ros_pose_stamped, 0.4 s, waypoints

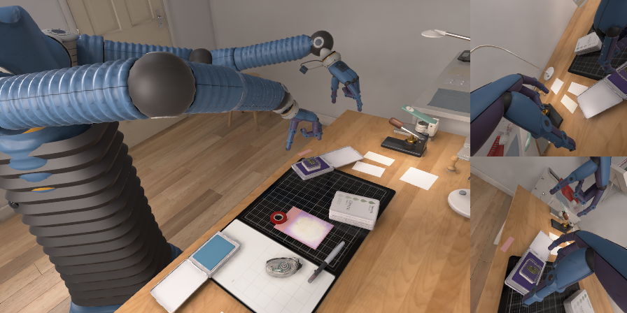R 854 -15 122, 4 1 -100, 96 26 4, 73, tips 15 -20 142, 15 102 142, 7 34 80, -9 32 70. L 1030 82 199, 19 -2 -98, -44 89 -11, 74, tips 15 21 141, 15 -103 142, 6 -34 81, -9 -32 71. Camera 638 -938 731, -3 82 -57, 99 -5 -12
right_pose: {position: {x: 0.8543, y: -0.0152, z: 0.1221}, orientation: {x: 0.608, y: 0.793, z: 0.017, w: 0.011}}
right_gripper: {position: 0.0728}
right_thumb: {thumb_x: 0.0146, thumb_y: -0.0196, thumb_z: 0.1415}
right_index: {index_x: 0.0151, index_y: 0.1021, index_z: 0.1424}
right_middle: {middle_x: 0.0067, middle_y: 0.0341, middle_z: 0.0795}
right_ring: {ring_x: -0.0087, ring_y: 0.0318, ring_z: 0.0702}
left_pose: {position: {x: 1.0303, y: 0.0820, z: 0.1988}, orientation: {x: -0.230, y: 0.968, z: -0.034, w: 0.092}}
left_gripper: {position: 0.0745}
left_thumb: {thumb_x: 0.0150, thumb_y: 0.0208, thumb_z: 0.1410}
left_index: {index_x: 0.0152, index_y: -0.1028, index_z: 0.1421}
left_middle: {middle_x: 0.0063, middle_y: -0.0345, middle_z: 0.0806}
left_ring: {ring_x: -0.0090, ring_y: -0.0317, ring_z: 0.0708}

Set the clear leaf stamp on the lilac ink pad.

right_pose: {position: {x: 0.8050, y: 0.0074, z: 0.1601}, orientation: {x: 0.608, y: 0.794, z: 0.014, w: 0.010}}
right_gripper: {position: 0.0743}
right_thumb: {thumb_x: 0.0147, thumb_y: -0.0207, thumb_z: 0.1413}
right_index: {index_x: 0.0150, index_y: 0.1033, index_z: 0.1424}
right_middle: {middle_x: 0.0067, middle_y: 0.0342, middle_z: 0.0801}
right_ring: {ring_x: -0.0087, ring_y: 0.0314, ring_z: 0.0698}
left_pose: {position: {x: 1.0303, y: 0.0819, z: 0.1988}, orientation: {x: -0.229, y: 0.968, z: -0.034, w: 0.093}}
left_gripper: {position: 0.0748}
left_thumb: {thumb_x: 0.0151, thumb_y: 0.0204, thumb_z: 0.1410}
left_index: {index_x: 0.0152, index_y: -0.1023, index_z: 0.1424}
left_middle: {middle_x: 0.0063, middle_y: -0.0345, middle_z: 0.0807}
left_ring: {ring_x: -0.0090, ring_y: -0.0317, ring_z: 0.0709}
